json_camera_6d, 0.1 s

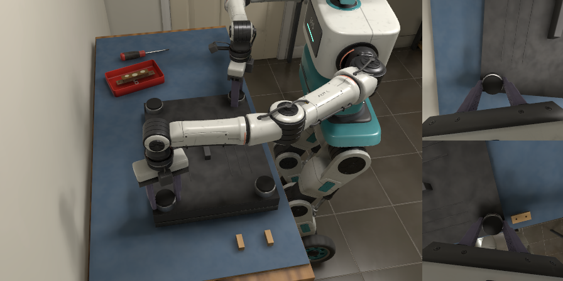R 87 -149 1398, -1 68 74, 24 -71 66, 57. L -125 161 1112, -1 67 74, 92 -29 27, 57. Base. Camera 1020, 1 -67 -74
{"right": {"position": [0.087, -0.149, 1.398], "rotation": [-0.970, -0.186, 0.158, 0.244, -0.714, 0.656], "gripper": 0.057}, "left": {"position": [-0.125, 0.161, 1.112], "rotation": [-0.393, -0.682, 0.617, 0.919, -0.287, 0.270], "gripper": 0.057}, "base": [0.000, 0.000, 0.000]}

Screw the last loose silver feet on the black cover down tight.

{"right": {"position": [0.087, -0.149, 1.398], "rotation": [-0.963, -0.205, 0.176, 0.270, -0.709, 0.652], "gripper": 0.079}, "left": {"position": [-0.125, 0.160, 1.112], "rotation": [-0.373, -0.689, 0.622, 0.928, -0.271, 0.256], "gripper": 0.080}, "base": [0.000, 0.000, 0.000]}
